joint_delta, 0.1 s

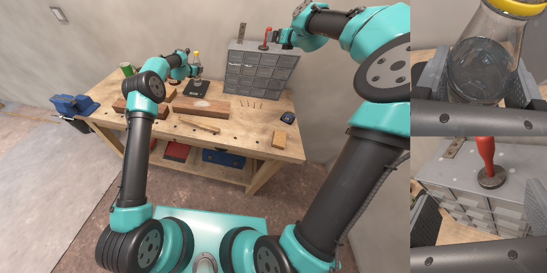R joints -7 31 69 21 13 139, 837 -252 1275, 91 31 -28, 32 -95 -3, 94. L joints -3 58 47 58 18 97, 955 162 1049, 86 -43 -28, -44 -90 0, 59. Camera 44 8 1494, 61 7 -79, 11 -99 0

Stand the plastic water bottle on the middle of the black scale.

R500500500501501499500 L513531459501510495498
